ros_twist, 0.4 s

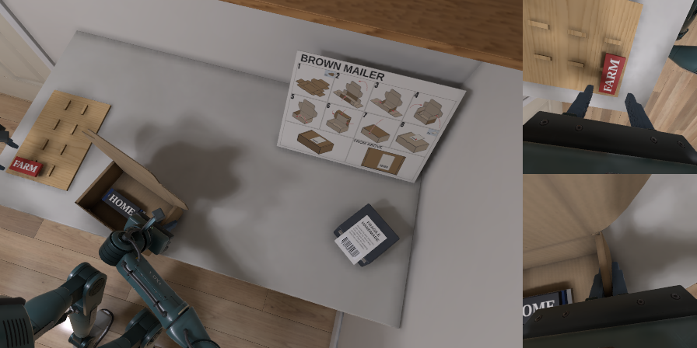R 490 -113 828, 56 1 -83, 1 -100 0, 9. L 373 358 891, 0 0 -100, -96 -29 0, 58. Base. Camera 449 -443 1792, 29 20 -93, 57 -82 0

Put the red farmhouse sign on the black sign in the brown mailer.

right_twist: {linear: {x: 0.000, y: 0.000, z: 0.000}, angular: {x: 0.00, y: 0.00, z: 0.00}}
right_gripper: {position: 0.007}
left_twist: {linear: {x: -0.003, y: 0.005, z: -0.150}, angular: {x: -0.29, y: -0.09, z: 0.00}}
left_gripper: {position: 0.058}
cmd_vel: {linear: {x: 0.000, y: 0.000}, angular: {z: 0.000}}
